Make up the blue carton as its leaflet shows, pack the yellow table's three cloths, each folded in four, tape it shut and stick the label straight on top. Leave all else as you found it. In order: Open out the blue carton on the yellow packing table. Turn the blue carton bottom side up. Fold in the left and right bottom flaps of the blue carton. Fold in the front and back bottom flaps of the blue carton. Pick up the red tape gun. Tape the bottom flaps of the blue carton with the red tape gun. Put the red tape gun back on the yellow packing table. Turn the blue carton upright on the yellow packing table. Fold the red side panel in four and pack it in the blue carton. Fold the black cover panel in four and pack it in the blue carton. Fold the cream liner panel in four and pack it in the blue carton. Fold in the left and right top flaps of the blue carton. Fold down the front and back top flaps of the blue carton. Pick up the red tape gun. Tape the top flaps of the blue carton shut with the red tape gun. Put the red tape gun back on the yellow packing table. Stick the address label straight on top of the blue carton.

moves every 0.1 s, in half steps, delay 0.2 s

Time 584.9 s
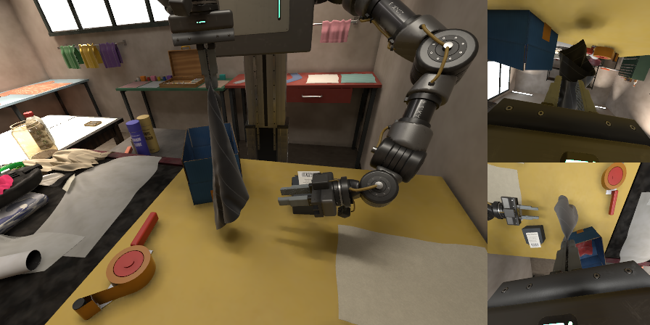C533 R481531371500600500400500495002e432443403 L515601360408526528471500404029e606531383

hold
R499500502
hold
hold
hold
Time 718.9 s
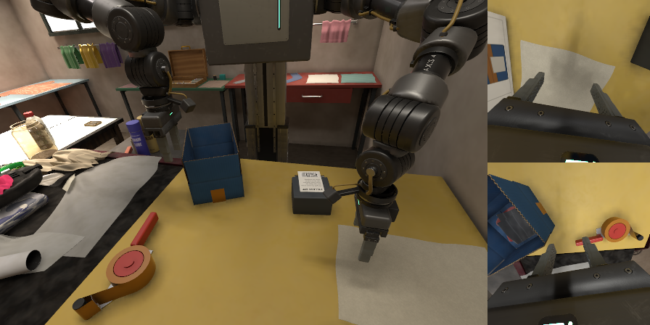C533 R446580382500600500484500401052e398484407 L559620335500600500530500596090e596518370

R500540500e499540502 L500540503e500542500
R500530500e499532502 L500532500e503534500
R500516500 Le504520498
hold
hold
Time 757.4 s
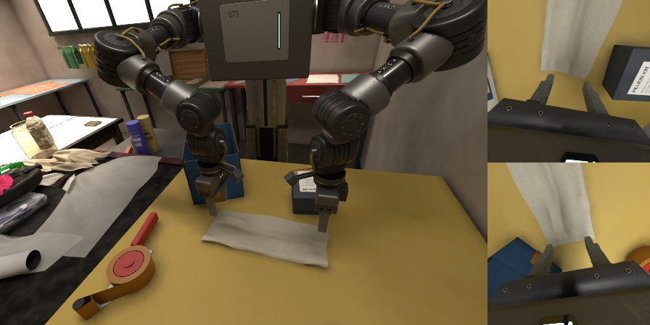C533 R472618373500600500462500407060e426517396 L542618353501600500529500596056e591515366

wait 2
R511500498500514500524 L508494499500502500494
R522500494498528499500 L520488497500504500500
R529500494497534500500 L525484496500504500500
R527500493497534500500 L526486494500504500500
R529500491496536499500 L523486495500504500500
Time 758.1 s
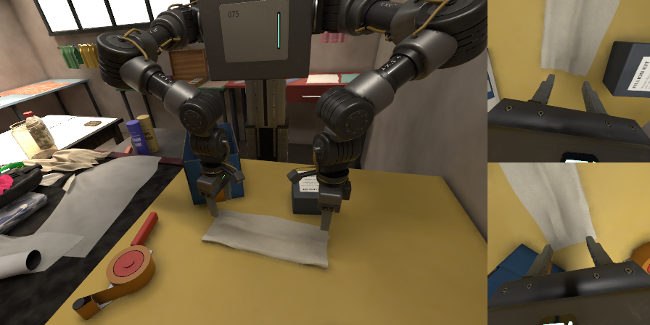C533 R476619372500600499449500414080e428518395 L545616353501600500531500595050e594514367

R527502493496536499500 L523486495500504500500
R527502493497536500500 L523486495500504500500
R526500491497534500500 L525486496500504500500
R527500493496534499500 L525486496500504500500
R527500493494534501500 L523486495500504500500
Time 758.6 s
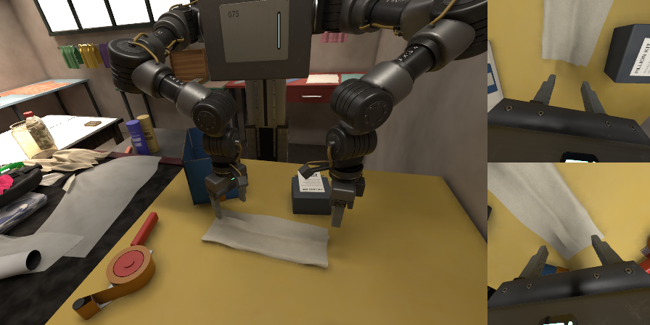C533 R483619370500600497424497435084e434522395 L551613352500600500534500594050e600511368

R526500494496534502500 L523484495500504500500
R526500494497534500500 L522484496500504500490
R526502494497534498500 L524486497500504500500
R527502493497534498500 L524488497500504500500
R525504493496534499500 L524488497500504500500
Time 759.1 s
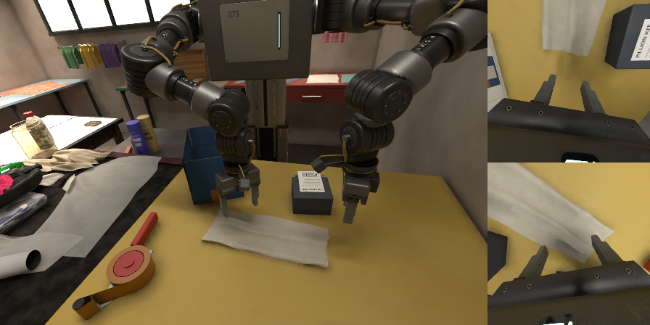C533 R490619369498600494408496461084e441525395 L557609350500600500538500593040e605508369

R525504493494534498500 L525488496500504500500
R526502494495534497500 L523488495500504500500
R526502494495534497500 L523486495500504500500e518484506
R525504496497534498500 L524486497500504500500e520484507
R523504495497534498500 L524488497500504500500e520484507
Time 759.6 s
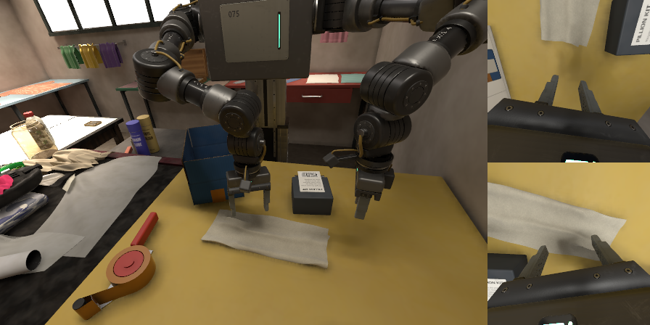C533 R496620367498600491400497491084e447528395 L564606349500600500541500591040e611505371

R525502493497534498500 L526488499500504500500e517492510
R525502493494532498500 L524488497500504500500e519488508
R526502494494534498500 L524488497500504500500e520492510
R523502495497532498500 L522488496500504500500e519490508
R514502498498520499500 L516492499
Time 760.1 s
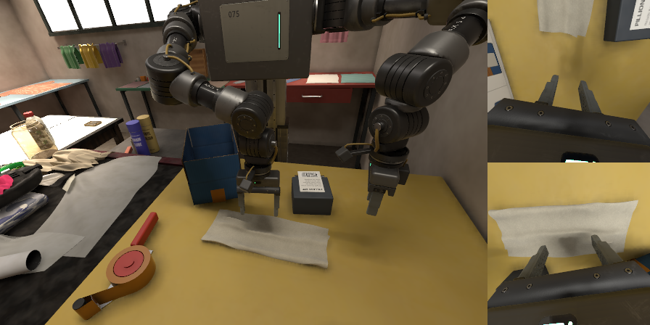C533 R503621365497599488402499521084e453531396 L570603349500600500544500590040e616502373

L506496499
hold
hold
hold
R500500500
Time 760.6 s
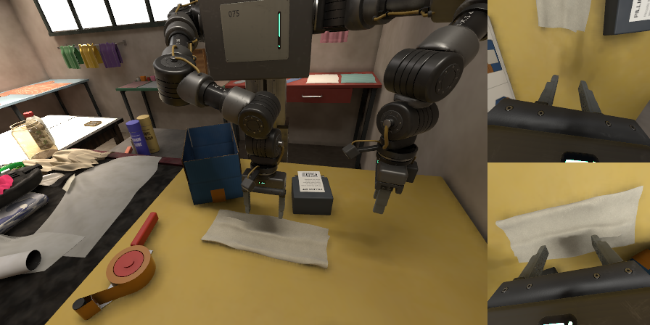C533 R505621365496599487404500529084e456531396 L572602348500600500545500589040e617501374

hold
hold
hold
hold
R498514496
R499528492
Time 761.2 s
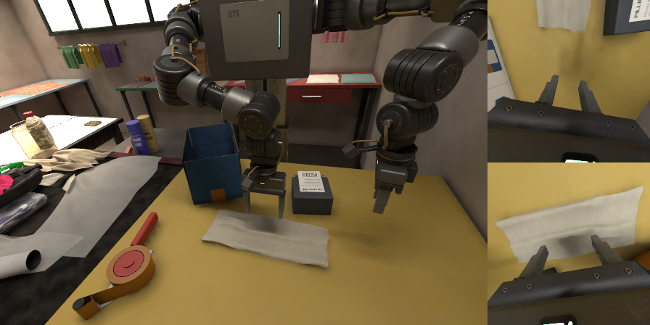C533 R505621365496599487404500529084e456531396 L572602349500600500545500589040e617501374

R498536489
R497536488
R497536490
R497536490
R497536493
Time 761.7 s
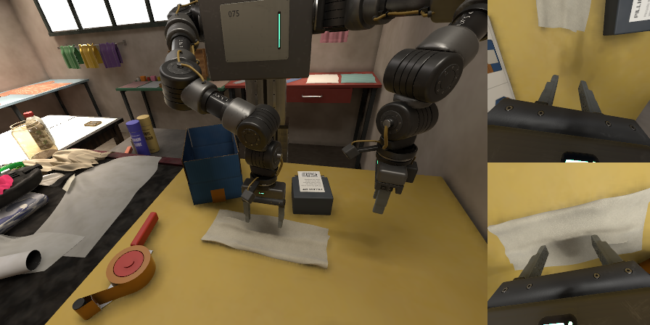C533 R504629362496599488404500529084e459536398 L572602348500600500545500589040e617501374

R498536496
R498534499
R501532498
R500520500
hold
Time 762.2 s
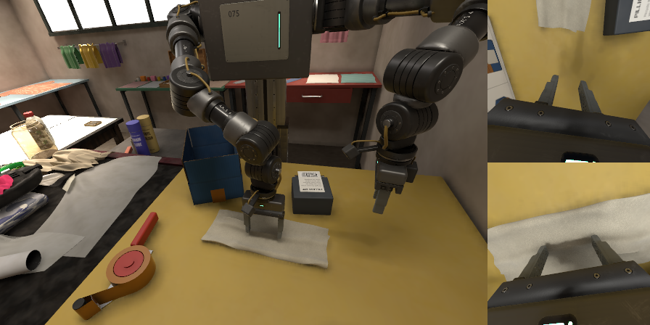C533 R504639361496599488404500529084e462541401 L572602348500600500545500589040e617501374

hold
R500500500
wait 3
R500502500
R498506499
R498510499
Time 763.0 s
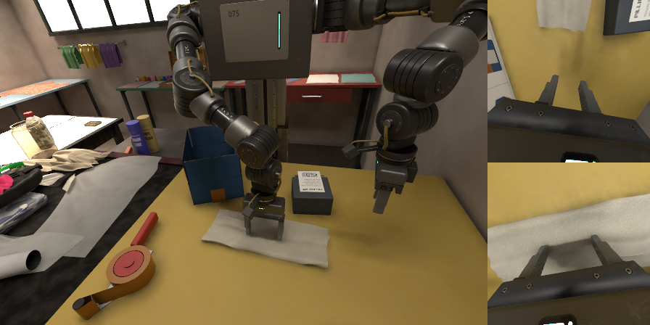C533 R504639361496599487404500529084e463542401 L572602349500600500545500589040e617501374

R500508500
R500508500
R500506500
hold
hold
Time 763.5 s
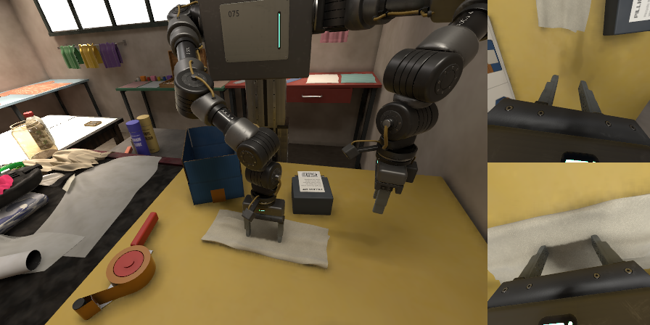C533 R503641361496599487404500529084e464543402 L572602349500600500545500589040e617501374

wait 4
R500506500500500500490
R500506500500500500490
R500506500500500500490
hold
hold
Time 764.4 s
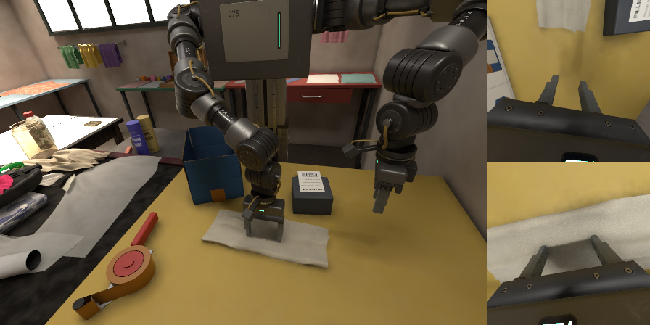C533 R504641361496599487404500529074e464543402 L572602349500600500545500589040e617501374

hold
R500504500500500500493
hold
R500506500
hold
R500506500500500500490
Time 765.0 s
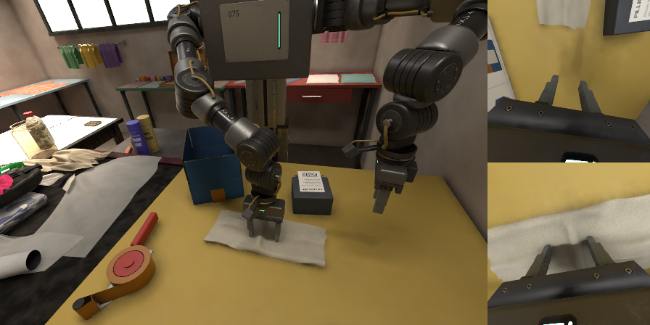C533 R504641361496599487404500529067e464543402 L572602349500600500545500589040e617501374

R500504500500500500490
R498506499500500500504
hold
R497506500500500500490
R497504500500500500490
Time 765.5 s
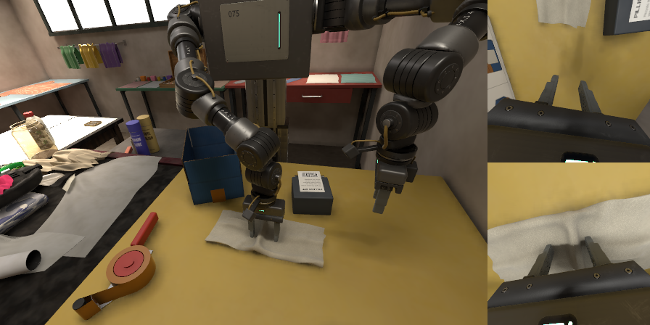C533 R504641361496599487404500529061e464543402 L572602349500600500545500589040e617501374

R498506499500500500490
hold
R500506500499500502492
hold
hold
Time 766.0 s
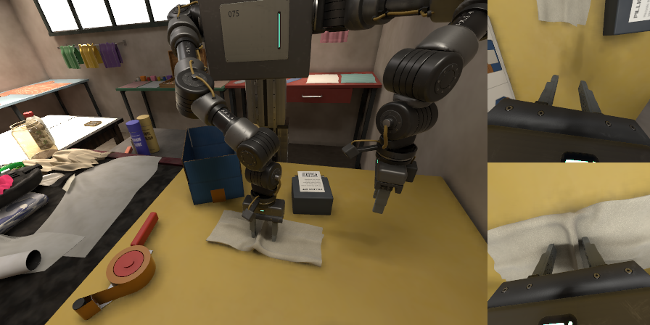C533 R504641361496599487404500529044e464543402 L572602349500600500545500589040e617501374

hold
R497504500500500500492
hold
R498506499
hold
R500506500500500500493
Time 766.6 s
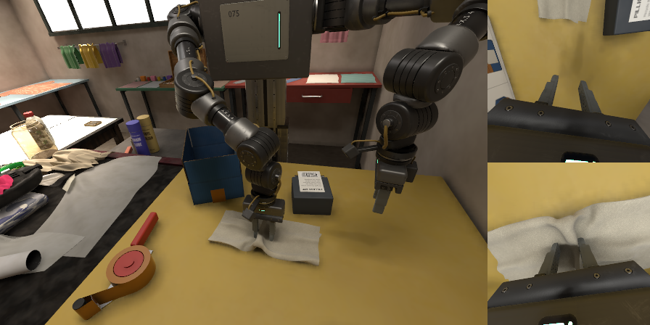C533 R504641361496599487404500529036e464543402 L572602349500600500545500589040e617501374

hold
hold
hold
R497504500500500500490
R497506500500500500490
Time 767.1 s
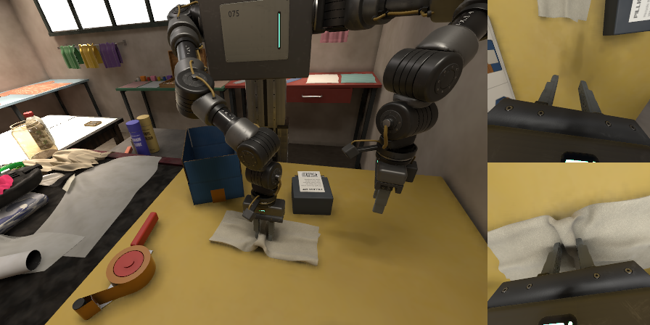C533 R504641361496599487404500529029e464543402 L572602349500600500545500589040e617501374

R498506499500500500504
hold
R500504500500500500495
hold
R498506499
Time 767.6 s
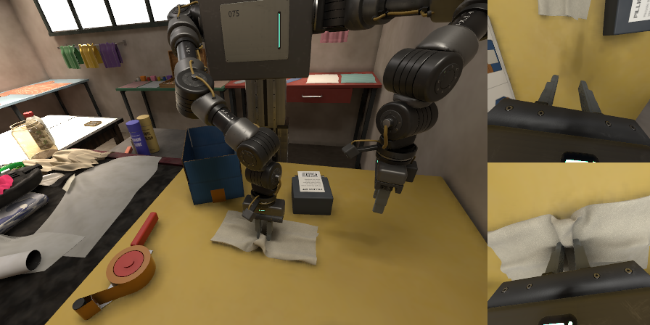C533 R504641361496599487404500529023e464543402 L572602349500600500545500589040e617501374

hold
hold
hold
R500506500500500500493
hold
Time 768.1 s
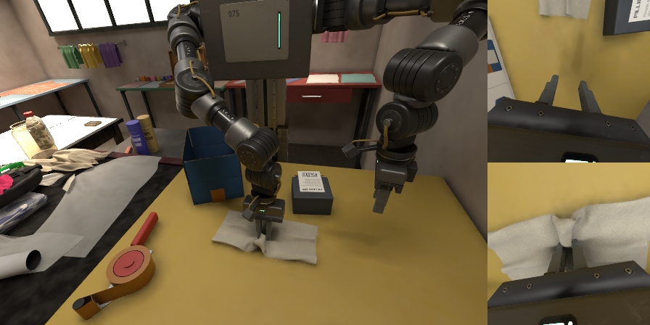C533 R504641361496599487404500529015e464543402 L572602349500600500545500589040e617501374

hold
hold
R500504500500500500495
hold
R500506500
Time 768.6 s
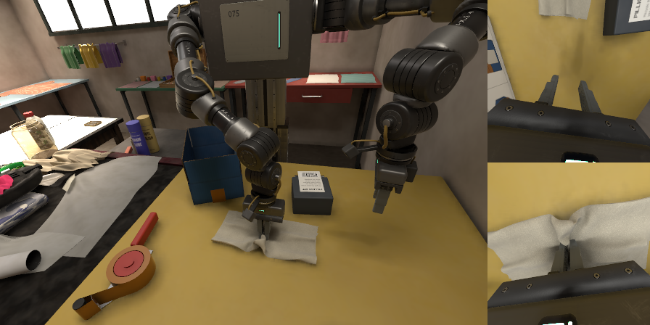C533 R504641361496599487404500529003e464543402 L572602349500600500545500589040e617501374

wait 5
R500494500
R500486500
R498480499
R499478502
R499476502
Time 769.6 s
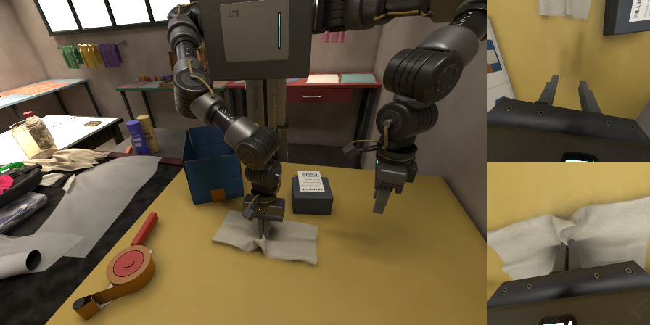C533 R504639361496599487404500529003e463541401 L572602348500600500545500589040e617501374

R500476500
R500478500499500502500
R499478502
R500476500
R500474500
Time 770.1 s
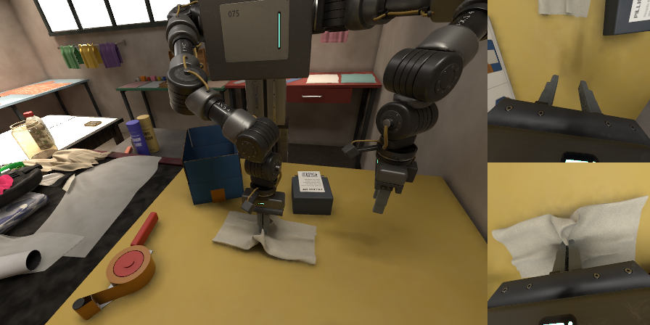C533 R504634361496599487404500529003e460538399 L572602348500600500545500589040e617501374

R500474500
R499474502
R499474502
R500472500
R500474500
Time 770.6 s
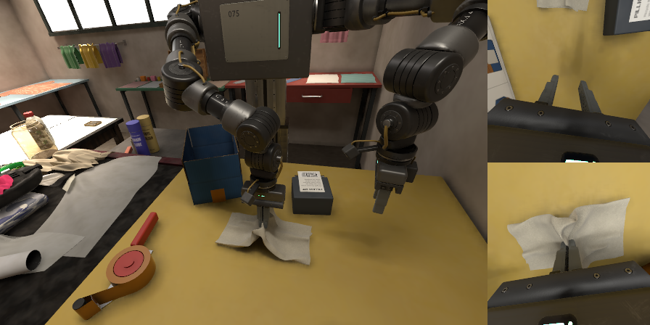C533 R503627361495599486404500529003e458534398 L572602349500600500545500589040e617501374

R500474500
R500474500
R500472500
R499474502
R500476500e493476495
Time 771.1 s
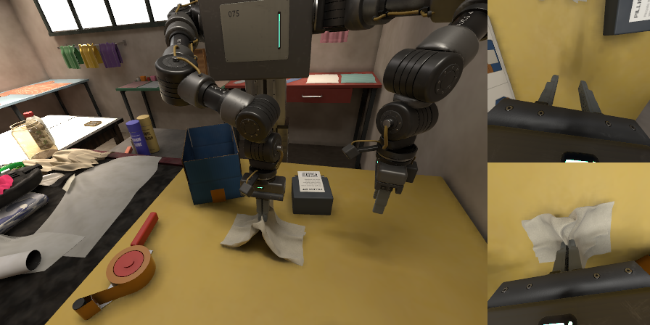C533 R503620361495599487404499529003e457530396 L572602349500600500545500589040e617501374

R500484500e495480497
hold
hold
hold
hold
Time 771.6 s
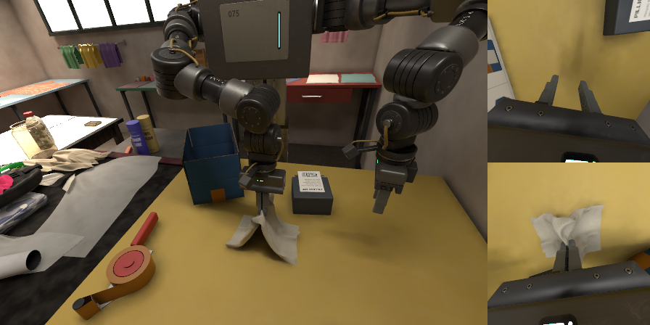C533 R504616361496599487404500529003e456527395 L572602349500600500545500589040e617501374

R499486502e494484498
R498470503e493464493
R496462502e491452491
R498464503e496450492
R498464503
R498464503
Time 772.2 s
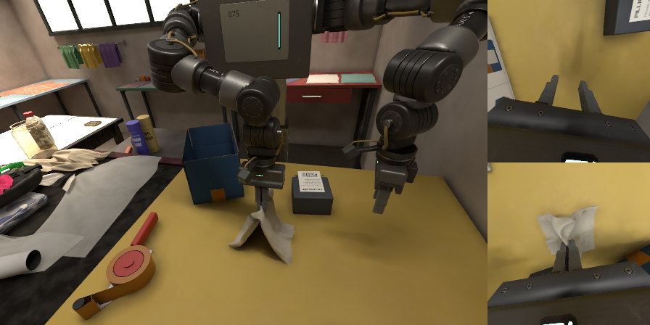C533 R503610361495599486404500529003e455519394 L572602349500600500545500589040e617501374

R495462504e487464498
R492462504e487454498
R488464506500496500500e485456497
R487464508500494500500e481458499
R483464510500492500500e478452496
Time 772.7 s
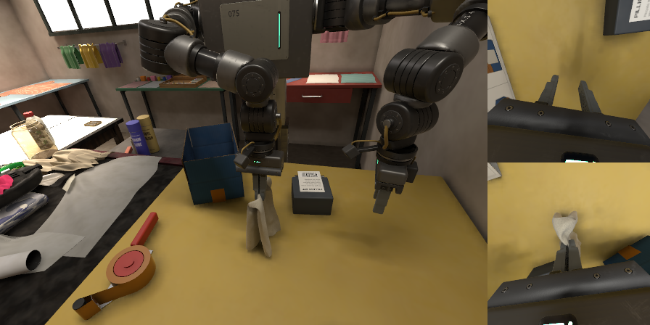C533 R502601362496599486404500529003e453509392 L572602348500600500545500589040e617501374

R480462510500490500500e477456501
R481464513501490498500e474466501
R481462513503490500500
R480462510500490500500
R479466512500490500500e475464504
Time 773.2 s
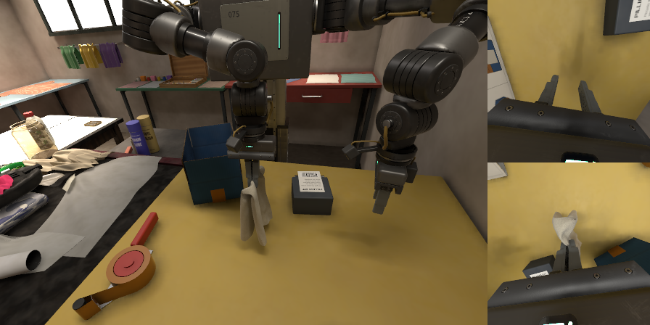C533 R497592365497599486402500521003e446499392 L572602349500600500545500589040e617501374

R481464513500490500500e478452506
R481464513502490501500e480452508
R481466513502488501500
R480470515500486500500
R478470516500486500500
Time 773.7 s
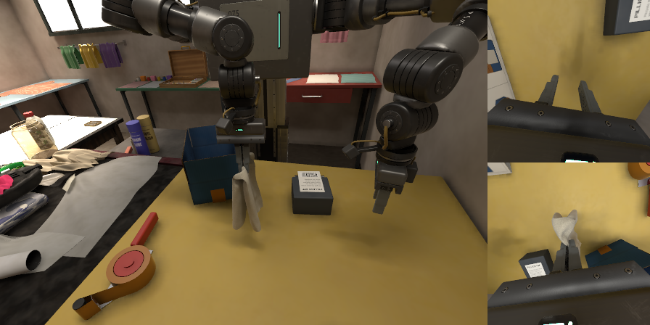C533 R492583368498599486401500512003e440489394 L572602349500600500545500589040e617501374

R478470516500486500500
R480470518500486500500
R480472518500484500500
R480470518502484501500
R480472518502486501500
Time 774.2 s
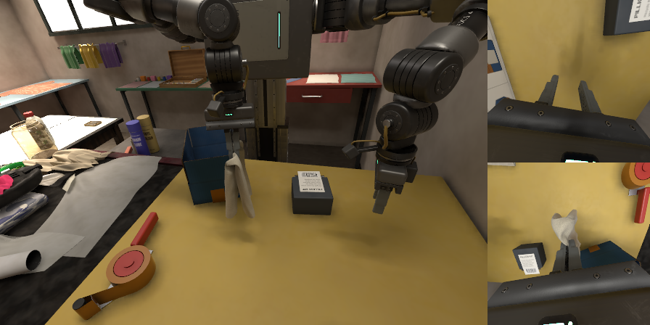C533 R487575372500599485400500500003e432482396 L572602349500600500545500589040e617501374

R481470516500486500500
R481472516501486498500
R487482511
R495494504500496500500
hold
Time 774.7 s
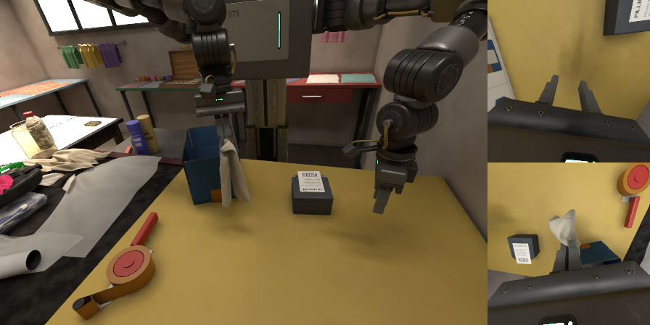C533 R482568376502599486401500487003e425477399 L572602349500600500545500589040e617501374

hold
hold
hold
hold
hold
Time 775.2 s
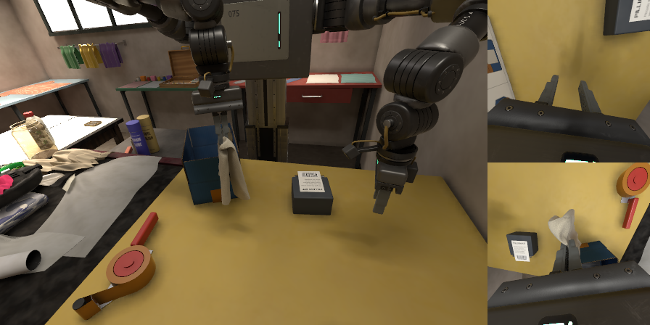C533 R482567376502599486401500486003e426477399 L572602348500600500545500589040e617501374

R500496500 L500496500
R500484500e502478501 L500484500e498484499
R500466500e502462501 L500466500e498466499
R499450502e502450501 L499452502e500454500
R498444503e499448502 L500444503e502450501
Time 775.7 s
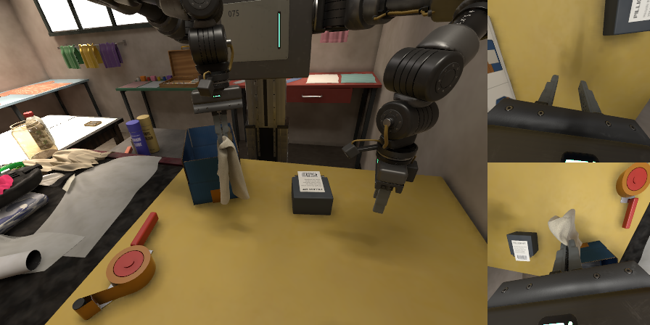C533 R482565376502599486401500486003e426473399 L572600348500600500545500589040e617497374

R499444502e499448502 L500444500e502448501
R500452500e500452500 L500450500e500452500
R500454500e500454500 L500454500e498454499
R500460500e501458498 L500460500e498458499
R500474500e502470497 L500474500e497470498
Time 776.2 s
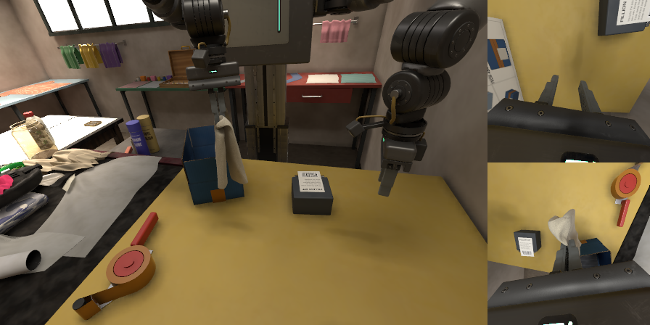C533 R482552376502599486401500486003e425460400 L572586349500600500545500589040e617485374

hold
hold
R500500500
hold
hold
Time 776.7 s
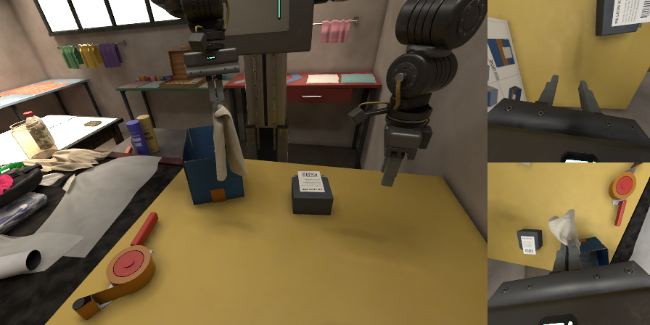C533 R482548376502599486401500486003e426457399 L572582349500600500545500589040e617481374

hold
hold
hold
hold
hold
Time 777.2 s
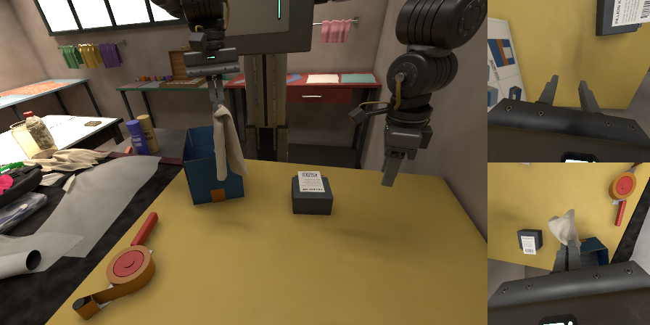C533 R482547376502599486401500486003e426457399 L572582349500600500545500589040e617481374

hold
hold
hold
hold
hold
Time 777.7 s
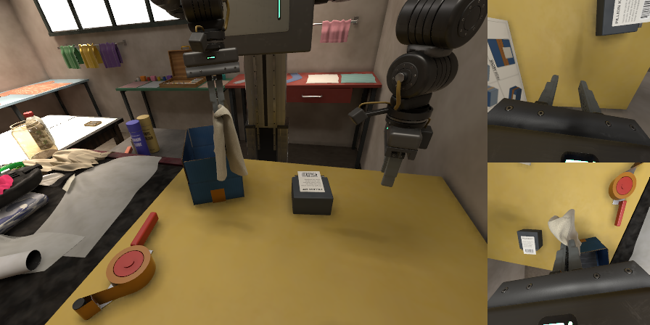C533 R482547376502599486401500486003e426457399 L572582348500600500545500589040e617481374

hold
hold
hold
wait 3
B497500500
B487500499
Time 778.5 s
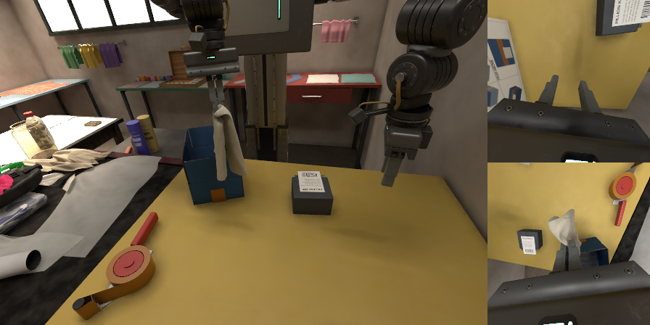C533 R482547376502599486401500486003e426457399 L572582348500600500545500589040e617481374

B473500497
B460500494
B449500493
B442501493
B438501492
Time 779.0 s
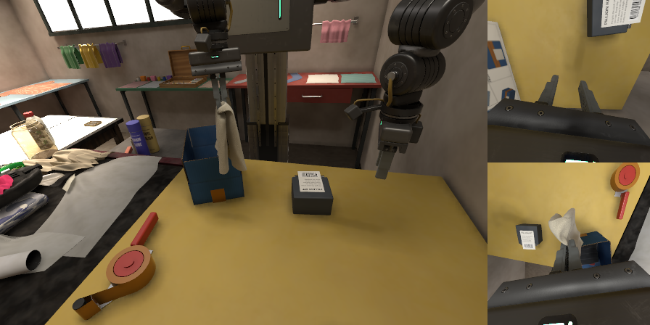C533 R484548391502599487401500487003e428456416 L573583362500600501546499589040e619481389

B439501493
B442500495
B450500495
B460500495
B472500496
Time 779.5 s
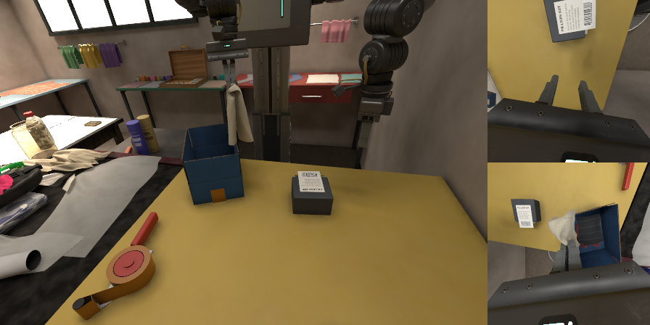C533 R489547424501599486401500490003e433457448 L577582393500600500549500587040e624481416

B487500499
hold
hold
L499506492
hold
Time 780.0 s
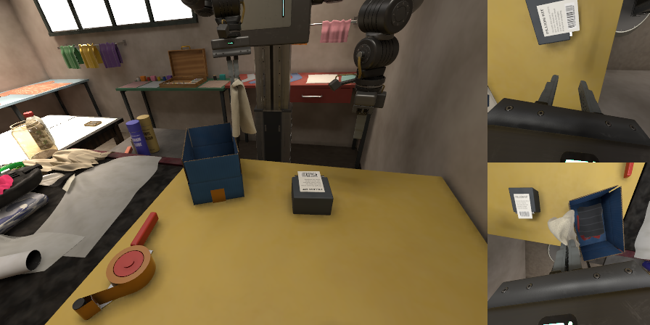C533 R490547431501599486400500491003e435457456 L578582399500600500549500587040e625481423

hold
hold
hold
hold
hold
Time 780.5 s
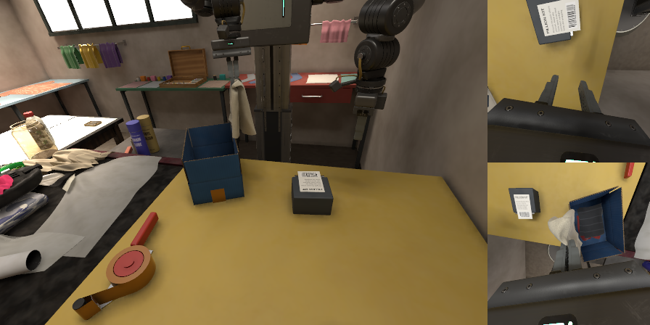C533 R490547431501599485400500490003e435457456 L578582400500600500549500587040e625481423

hold
hold
hold
hold
hold
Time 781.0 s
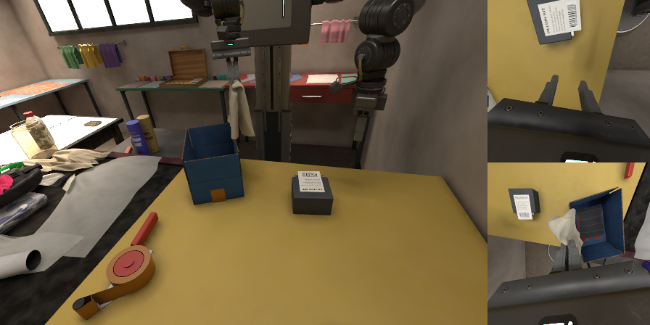C533 R490547430501599486400500490003e435457456 L578582399500600500549500587040e625481423

hold
hold
hold
R491498509500512500500
R481498516500526500500
